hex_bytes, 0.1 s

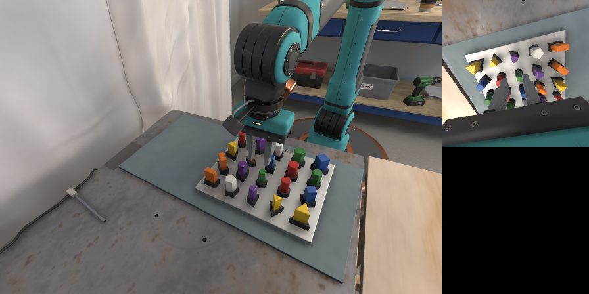R 66 347 361, 0 100 0, -85 0 52, 28. Camera 1244, -4 65 75, 100 6 0

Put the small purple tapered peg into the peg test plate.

77F7EB770800800800689
